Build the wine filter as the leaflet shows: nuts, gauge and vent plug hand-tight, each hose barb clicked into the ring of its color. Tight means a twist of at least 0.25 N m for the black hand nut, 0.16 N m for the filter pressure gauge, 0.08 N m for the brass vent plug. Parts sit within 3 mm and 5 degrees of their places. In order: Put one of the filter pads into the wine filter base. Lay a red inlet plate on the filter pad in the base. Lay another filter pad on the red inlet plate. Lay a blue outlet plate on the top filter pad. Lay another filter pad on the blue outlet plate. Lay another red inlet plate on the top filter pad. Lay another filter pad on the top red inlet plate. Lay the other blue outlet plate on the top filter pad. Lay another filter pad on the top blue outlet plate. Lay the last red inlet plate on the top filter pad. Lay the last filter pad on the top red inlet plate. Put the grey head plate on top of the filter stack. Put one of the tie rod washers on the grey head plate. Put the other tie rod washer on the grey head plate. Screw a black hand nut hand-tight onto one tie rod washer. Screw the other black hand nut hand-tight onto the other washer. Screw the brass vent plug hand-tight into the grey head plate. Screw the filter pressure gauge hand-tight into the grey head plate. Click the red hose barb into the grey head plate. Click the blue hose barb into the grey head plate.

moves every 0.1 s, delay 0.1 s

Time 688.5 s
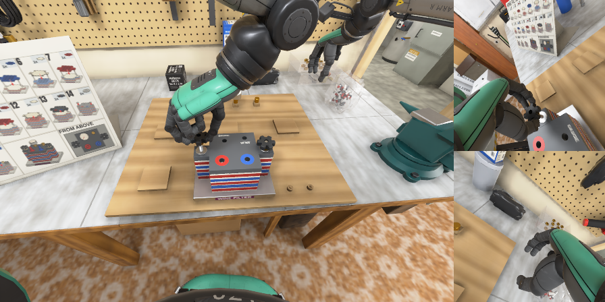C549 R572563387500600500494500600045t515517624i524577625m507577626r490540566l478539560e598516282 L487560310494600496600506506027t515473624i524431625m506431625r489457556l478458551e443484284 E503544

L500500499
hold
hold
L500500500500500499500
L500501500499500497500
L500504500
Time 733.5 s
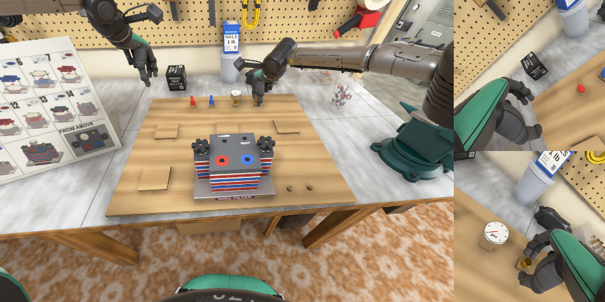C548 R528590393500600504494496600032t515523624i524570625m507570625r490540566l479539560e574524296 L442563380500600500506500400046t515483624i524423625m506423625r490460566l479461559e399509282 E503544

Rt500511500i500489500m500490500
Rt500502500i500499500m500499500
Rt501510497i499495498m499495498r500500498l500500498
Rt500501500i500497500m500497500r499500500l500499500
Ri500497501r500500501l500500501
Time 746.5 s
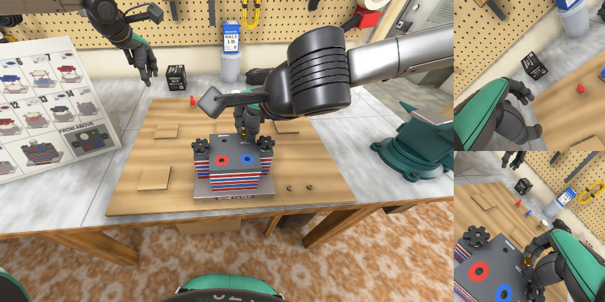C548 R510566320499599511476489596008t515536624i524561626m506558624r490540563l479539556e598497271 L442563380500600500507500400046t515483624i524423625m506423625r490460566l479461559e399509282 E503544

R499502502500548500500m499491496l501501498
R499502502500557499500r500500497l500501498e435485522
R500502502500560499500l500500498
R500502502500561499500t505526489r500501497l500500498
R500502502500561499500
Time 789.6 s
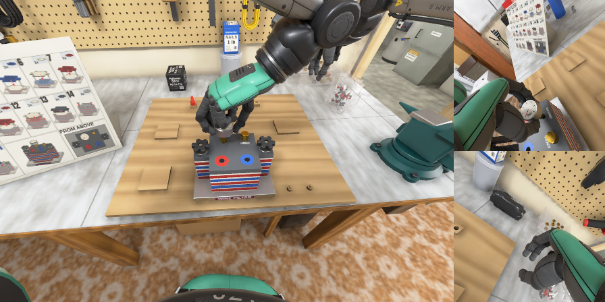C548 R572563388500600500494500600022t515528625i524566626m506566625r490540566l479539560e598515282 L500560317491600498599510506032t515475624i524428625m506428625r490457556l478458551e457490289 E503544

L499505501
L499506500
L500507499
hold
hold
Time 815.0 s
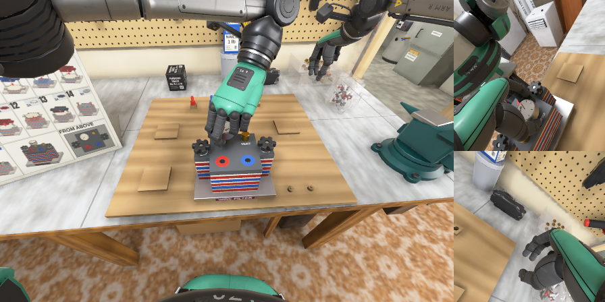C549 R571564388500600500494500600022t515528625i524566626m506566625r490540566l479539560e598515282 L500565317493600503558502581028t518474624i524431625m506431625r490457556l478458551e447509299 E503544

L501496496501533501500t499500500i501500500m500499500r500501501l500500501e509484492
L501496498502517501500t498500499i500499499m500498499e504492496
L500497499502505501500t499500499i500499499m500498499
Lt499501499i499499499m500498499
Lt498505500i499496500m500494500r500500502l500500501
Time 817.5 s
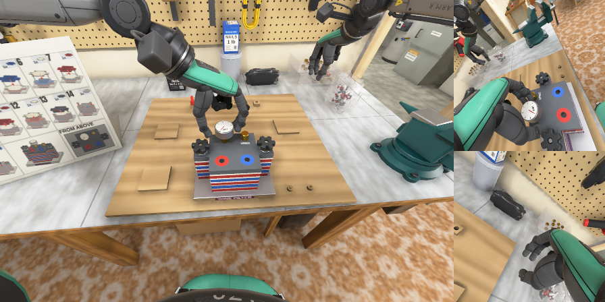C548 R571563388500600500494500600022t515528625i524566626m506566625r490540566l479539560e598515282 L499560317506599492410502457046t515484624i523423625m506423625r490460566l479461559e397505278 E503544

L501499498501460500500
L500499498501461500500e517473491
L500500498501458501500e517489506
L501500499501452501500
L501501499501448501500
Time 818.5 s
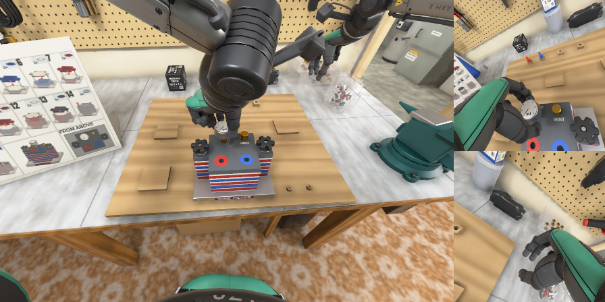C548 R571564388500600500494500600022t515528625i524566626m506566625r490540566l479539560e597515282 L500563317508599507553502415036t515477624i524426625m506426625r490460566l479461559e431479276 E503544

Lt501492498i499503499m500504498r500500498l500500498
Lt502480494i498508498m499508496r500500497
L500501498499506500500t502476493i498512497m499511496r500500497l501500497
L499500499499519500500t502475493i498515497m499514496r500500497
L498500499500534500500t501476493i499516497m500515496r500500497l501499498
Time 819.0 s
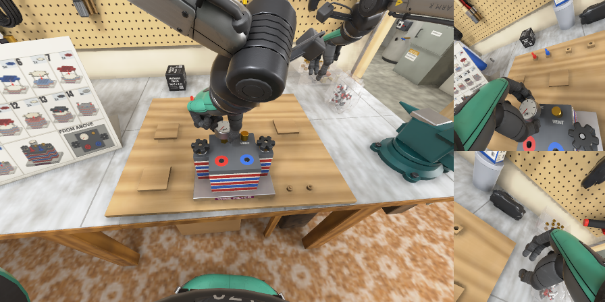C548 R571564388500600500494500600022t515528625i524566626m506566625r490540566l479539560e598515282 L500564317507599507554502416033t516474624i523426625m505427625r490460563l479461557e436478277 E503544

L498501499500547500500r500500497l500500498e448513495
L498501499500554501500t501476492r500500497l500500498
L499502498500554501500e442529494
L499502498500552500500i498515496r500499497l500499498
L499502498500548500500
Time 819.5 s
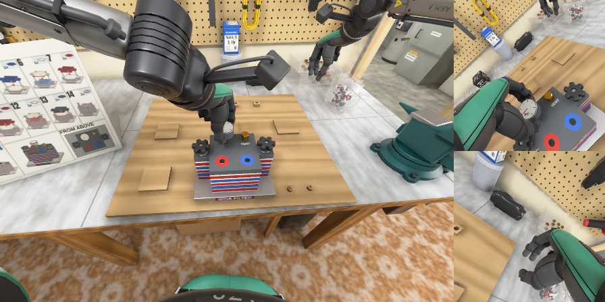C548 R571564388500600500494500600022t515528625i524566626m506566625r490540566l479539560e598515282 L499563317510600500470502405032t515474624i524427625m506427625r491460559l479460554e410487274 E503544

L500502499500544500500
L500502499499543500500r499499499l500499498e477546512
L500502499499543500500e483557520
L500502499499544500500e492559523
L500503499500547500500r500498499e506554527
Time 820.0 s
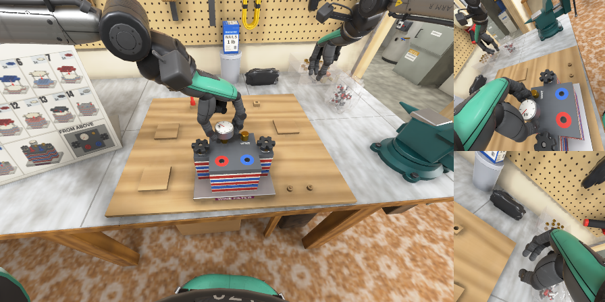C548 R571564388500600500494500600022t515528625i524566626m506566625r490540566l479539560e598515282 L499563317506600493410502456032t514475624i524428625m506427625r490459557l478459551e395509278 E503544

L500503499499553500500
L500503500499558500500
L501502500499560500500
L501502499499555500500e546508528
L501502499499545500500
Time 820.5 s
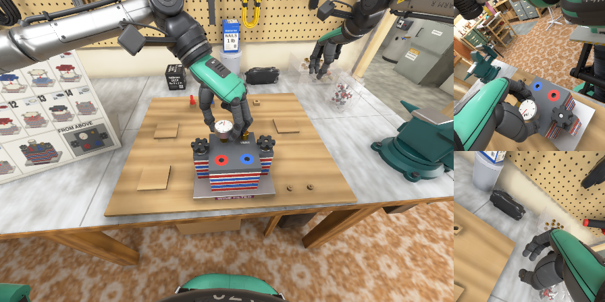C549 R571563388500600500494500600022t515528625i524566626m506566625r490540566l479539560e598515282 L499563318498600491414502551032t514475624i524428625m506428625r490457556l478459551e407527293 E503544

L501502498499530501500
L500502498499515501500
Lt504474492m500513496
L499502498500501500500
hold
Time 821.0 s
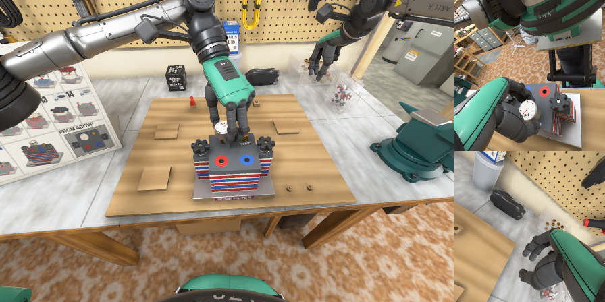C548 R571564388500600500494500600022t515528625i524566626m506566625r490540566l479539560e598515282 L499563318495600492438503578032t515476624i524429625m506429625r490457556l478459551e420529300 E503544

hold
L500502499500509500500
L500501499500519500500
L500501499499528501500e527498508
L501502499499534501500
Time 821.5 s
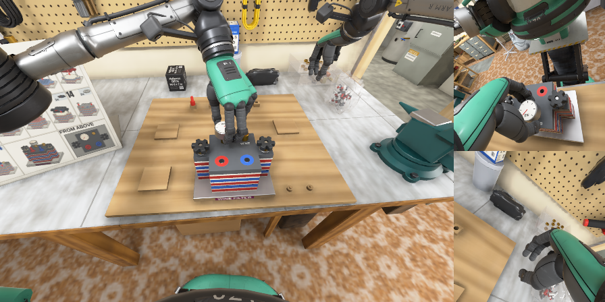C548 R571564388500600500494500600022t515528625i524566626m506566625r490540566l479539560e598515282 L499563318494600494452502588032t515476624i524429625m506429625r490457556l478459551e423529301 E503544

L501501498500537501500e532492506
L501501498500537500500e529484503
L501501498500537501500e528471499
L500501498499536501500e528462494
L500501499499531501500e523465492
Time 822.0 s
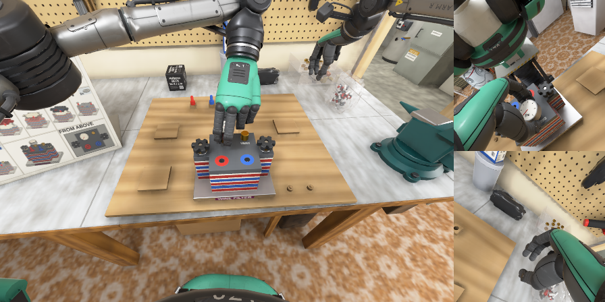C549 R571563388500600500494500600022t515528625i524566626m506566625r490540566l479539560e598515282 L500563318491600500516501599032t517476624i524429625m506430625r490457556l478459551e438521303 E503544

L500500499499525500500e519472492
L500500499500514500500t500473491i498513497m500511496
hold
hold
hold
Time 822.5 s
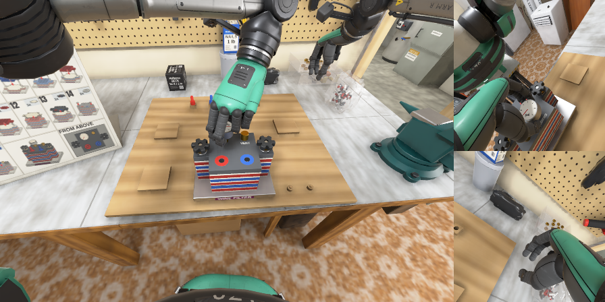C549 R571563388500600500494500600022t515528625i524566626m506566625r490540566l479539560e598515282 L500563317491600502544502590032t516476624i523429625m506429625r490457556l478459551e446509300 E503544

L500500499500507500500e506495499
L500500499499514500500e508490496
L500500498500520501500e511486494
L500500498500524501500e511487494
L500500498500522500500e507488494
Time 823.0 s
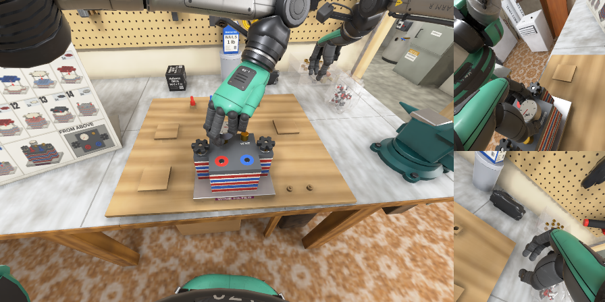C548 R571564388500600500494500600022t515528625i524566626m506566625r490540566l479539560e598515282 L500564317491600505563502578032t516476624i523428625m506429625r490457556l478459551e448506298 E503544

L500500498500517500500
L500500499500510500500
L500500499t498473491m501511496
hold
hold
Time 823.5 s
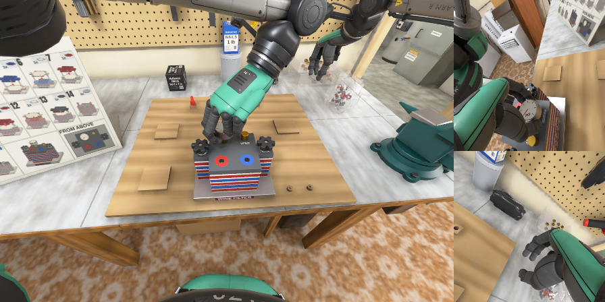C548 R571564388500600500494500600022t515528625i524566626m506566625r490540566l479539560e598515282 L500564317493600506578502563032t517476624i523428625m506429625r490457556l478459551e450503297 E503544

Lt498486497i500507499m500506498
Lt501500500i499500500m499500500
Lt500501500i500499500m499499500
Lt500501500i500498500m500498500
Lt499501500i500498500m500498500
Lt499502500i500497500m500497500
Lt498505500i500496500m500496500r500502504l500500502
Li500498500m501497500r500501504l500501503
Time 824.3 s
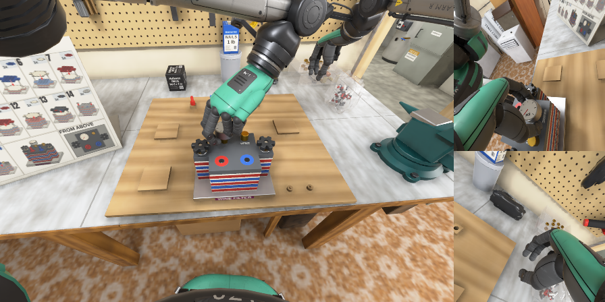C548 R571564388500600500494500600022t515528625i524566626m506566625r490540566l479539560e598515282 L500564317493600506578502563039t518479624i523425625m505426625r490457556l478459551e450503297 E503544

Lt498503500r500502507l501502506
Ll500501504
Li501500500r500500503
Lr500500502l500500502
Lr500500502
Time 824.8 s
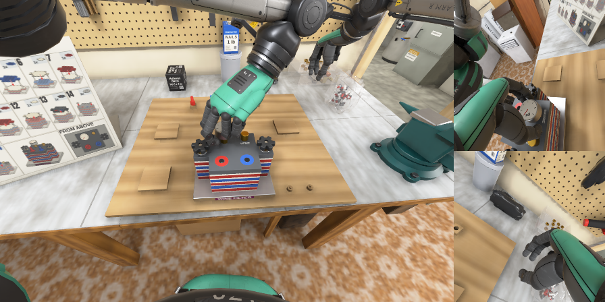C548 R571564388500600500494500600022t515528625i524566626m506566625r490540566l479539560e598515282 L500564317493600506578502563046t515484624i524423625m506423625r490459564l478460557e450503297 E503544

hold
Lr500500502l501500501
L500498500500493500500
L500495501500481500500l500500501e499500500
L499493501500466500500e495499500
L499492501500454500500e486501501
L498494501500448499500
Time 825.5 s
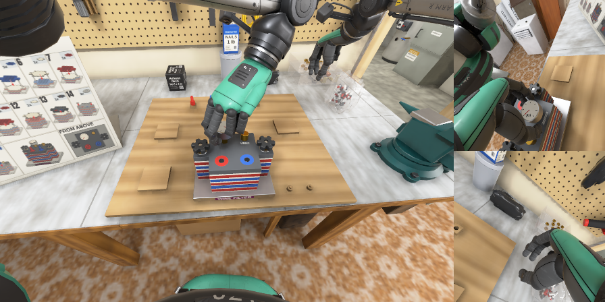C548 R571564388500600500494500600022t515528625i524566626m506566625r490540566l479539560e598515282 L500562317491600504558502581046t515484624i524423625m506423625r490459566l478461559e449502297 E503544

L498498501500446499500
L498500501500446499500e456513502
L498500500500446499500e446523501
L497502500500446499500e441530497
L497505500500445499500
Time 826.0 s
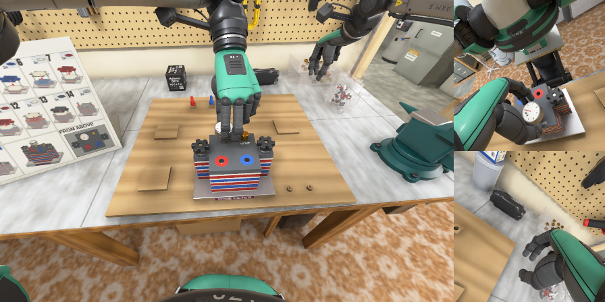C548 R571564388500600500494500600022t515528625i524566626m506566625r490540566l479539560e598515282 L500561318492600495464502593046t515484624i524423625m506423625r490459566l478461559e430508298 E503544

L498507499500450499500t500494500i500505500m500505500
L499506498500459498500t500489500i500511500m500511500
L499505498500473498500t500498500i500503500m500502500
L499503500500487499500t500496499i499500500m500502499r500500499l501500499
Lt502485496i498504499m500506497r500500497l501500498
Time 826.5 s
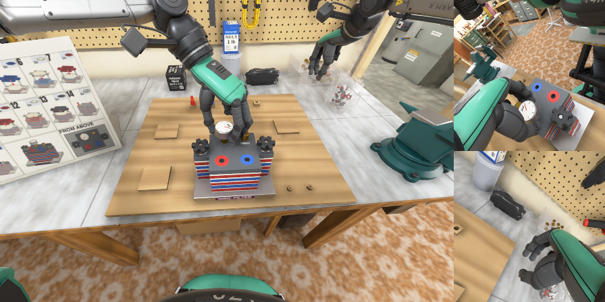C548 R571563388500600500494500600022t515528625i524566626m506566625r490540566l479539560e598515282 L499563317499599490408503539035t515478625i524429626m506427626r490459566l478461559e408513291 E503544

Lt502475492i498510497m499512495l501500497
L500499500501504500500t502477493i499511497r500500497
L501498500501511500500t501476493i499514497m500515496r500500497l500500498e509498505
L502497500500519500500r500500497l500500498
L502497500500525500500i499515497r500500497l500499498
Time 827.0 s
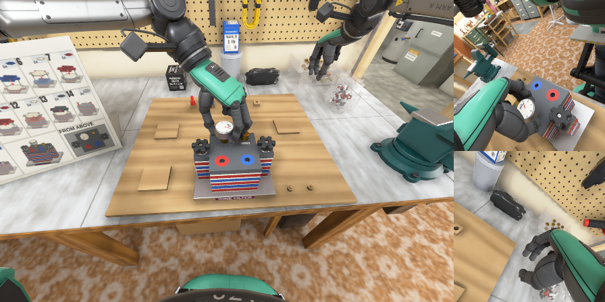C549 R571563388500600500494500600022t515528625i524566626m506566625r490540566l479539560e598515282 L499564317498600491410502543029t517473623i523429625m506430624r490459562l479460556e409513291 E503544

L502496500500529500500m500511496r500500497l500499498
L502495500500530500500t497478492m500509496l500499498e528502513
L502495499500527499500r500499497l500499498e525499510
L502495499500523499500
L503494499500516500500t494480493l500499498
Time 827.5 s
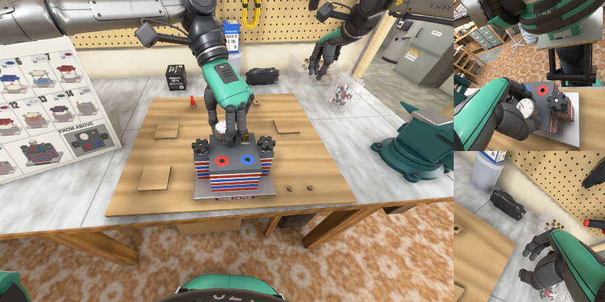C549 R571564388500600500494500600022t515528625i524566626m506566625r490540566l479539560e598515282 L499565317494600493440502580022t520470623i524432625m506434624r490459558l478459553e421516297 E503544

L503494499500508500500t493480493r499499499
hold
Lt491480493r499499499
hold
Lt495490497i499505498m500504498
Lt501500500i500499500m500501500
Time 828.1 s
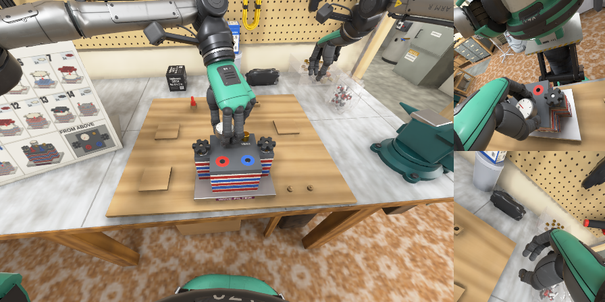C548 R571564388500600500494500600022t515528625i524566626m506566625r490540566l479539560e598515282 L499566318493600494452502587022t520470623i524433625m506434624r489458556l478458551e425517299 E503544

Lt501501500m500499500
Lt500501500i500499500m500499500
L502495499t499500499i500499500m500498499
Lt498500499i500498500m500498499
Lt496507500i500492500m500492500r501502503l500501503
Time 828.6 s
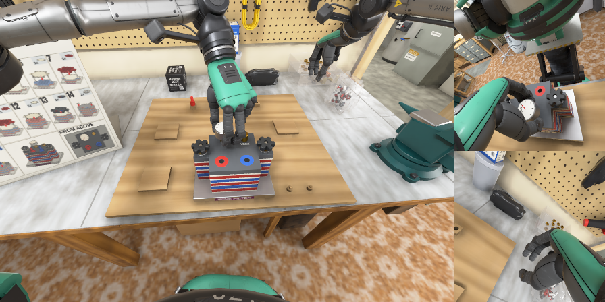C548 R571564388500600500494500600022t515528625i524566626m506566625r490540566l479539560e598515282 L499565318493600494452502588031t522476624i524429625m506430625r489458556l478458551e425516299 E503544

Lt493509501i499491500m501491500r501502506
Lt492509501i499495500m501493500r500501505l501502506
Lt496504500m501498500r500500503l500501503
Lt499500500i500501500m500501500r500500502l501502503
Lt501499500r500500502l501501503
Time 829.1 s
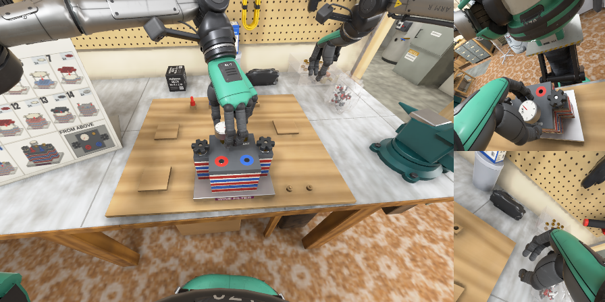C548 R571564388500600500494500600022t515528625i524566626m506566625r490540566l479539560e598515282 L499564318493600494452502588049t514485624i523421625m507421625r490459562l478460556e425516299 E503544

Lr500500502
Lr500500502
L500499500500498500500r500500502l500500501
L500498500500493500500
L499496500500487500500
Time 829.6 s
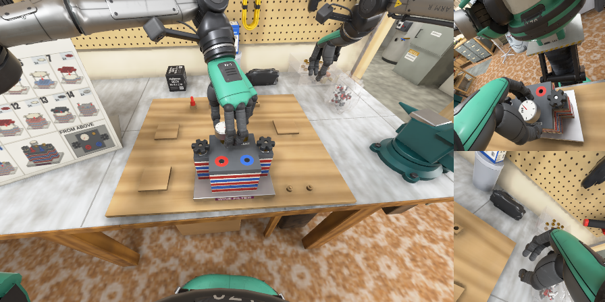C548 R571564388500600500494500600022t515528625i524566626m506566625r490540566l479539560e598515282 L499564318493600493450502587048t515484624i524422625m506422625r490460565l479461559e424516299 E503544

L499495500500482500500e484496493
L499494499500475500500e477494489
L499493499500468499500e471493485
L499492500500463499500e468489480
L499493499500458499500e467488476
